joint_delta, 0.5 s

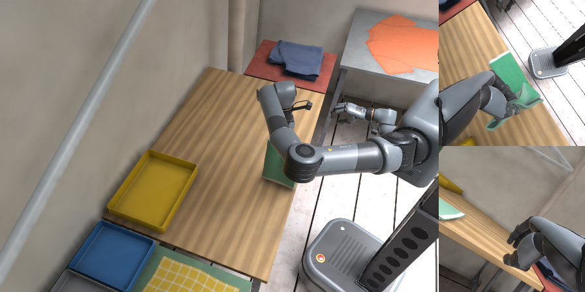R joints -40 24 -16 120 -32 3 42, 418 -212 78, 62 18 -77, 73 22 64, 23, tips 17 27 124, 25 67 124, 6 67 125, -14 67 121. L joints 71 75 -70 102 -82 91 158, 431 227 246, -37 56 -74, -26 70 66, 1, tips 16 -33 125, 24 -51 125, 6 -50 124, -13 -48 121. Torso joints 711. Base. Camera 31 1042 1234, 45 -49 -75, -74 -67 0

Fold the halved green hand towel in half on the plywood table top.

R500500500500500500500501t500500500i500500500m500500500r500500500 L484504493506484482493499t504466486i498518492m500508496r500500500 B500500500
